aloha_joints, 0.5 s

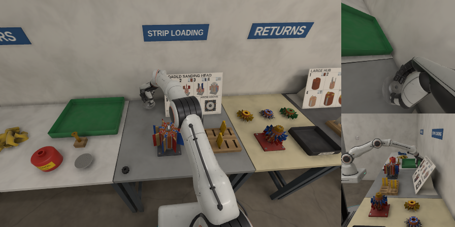R joints -12 60 48 11 47 -51, 872 246 74, 1 0 -100, 80 60 1, 39, tips 21 33 177, 33 93 178, 9 94 178, -14 58 80, -31 59 73. Torso joints 505. Base. Camera 26 150 756, 72 -6 -69, -9 -100 0
[-0.205, 1.041, 0.829, 0.188, 0.817, -0.889, 0.29, 0.021, 0.033, 0.177, 0.033, 0.093, 0.178, 0.009, 0.094, 0.178, -0.014, 0.058, 0.080, -0.031, 0.059, 0.073, 0.505, 0.000, 0.000, 0.000]

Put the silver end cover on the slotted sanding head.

[-0.184, 0.657, 1.306, 0.272, 0.735, -0.953, 0.18, 0.022, 0.045, 0.175, 0.032, 0.087, 0.176, 0.009, 0.088, 0.176, -0.015, 0.062, 0.079, -0.030, 0.059, 0.073, 0.505, 0.000, 0.000, 0.000]
